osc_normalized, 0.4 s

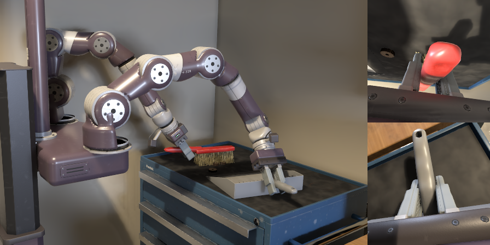R 503 -409 991, -17 -61 -78, -97 25 1, 26. L 472 -6 1004, 56 -13 -82, 23 97 0, 26. Camera -419 -1194 1435, 58 79 -21, 81 -59 2

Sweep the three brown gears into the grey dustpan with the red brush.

[0.000, 0.000, 0.000, 0.000, 0.000, 0.000, 1.00, -0.065, -0.264, 0.001, -0.005, -0.007, -0.040, 1.00]
